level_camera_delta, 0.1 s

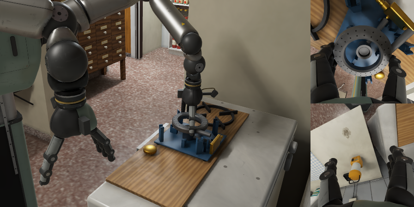R -161 425 558, 0 100 0, 74 0 67, 126, tips 0 -75 145, 23 74 147, 0 74 147, -23 74 147. L 148 593 1060, 1 100 4, -2 4 -100, 126, tips 0 76 144, 23 -70 146, 0 -76 146, -23 -71 146. Base. Camera 1542, 1 44 90, 100 -2 0

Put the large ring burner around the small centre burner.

R499500500500500500500 L500500499500500499493t500471508i500519504m500510504r500518504 B500500500
